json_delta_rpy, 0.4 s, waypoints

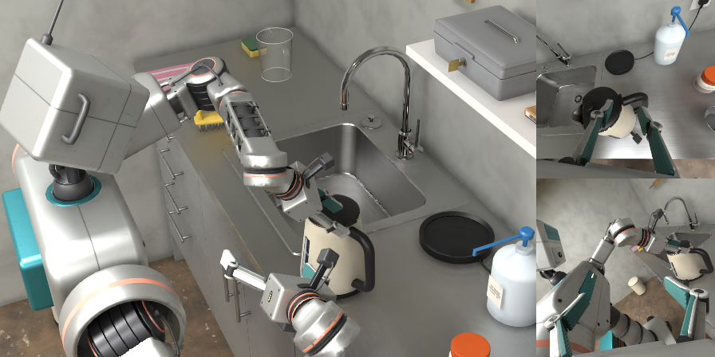R 311 -265 384, 2 97 -24, 90 -12 -43, 144. L 556 -42 241, 64 13 -76, -20 -93 -32, 54. Camera -64 -1321 1354, 28 77 -58, 92 -38 -5

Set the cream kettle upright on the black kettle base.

{"right": {"position": {"x": -0.4, "y": -0.5, "z": 0.0}, "rotation": {"roll": 0.1, "pitch": 0.0, "yaw": 0.0}}, "left": {"position": {"x": 0.4, "y": -56.4, "z": -70.3}, "rotation": {"roll": 2.1, "pitch": -5.1, "yaw": 1.4}}}
